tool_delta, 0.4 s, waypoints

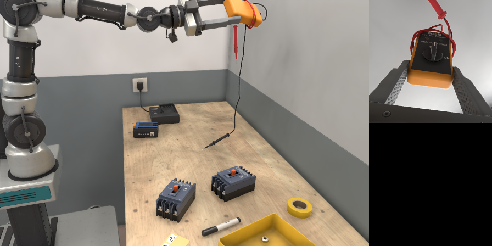R 154 42 1011, 97 -10 24, -24 -69 68, 76. Camera 617, 0 40 92, 100 0 0

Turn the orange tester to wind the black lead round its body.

R499501500499499500490
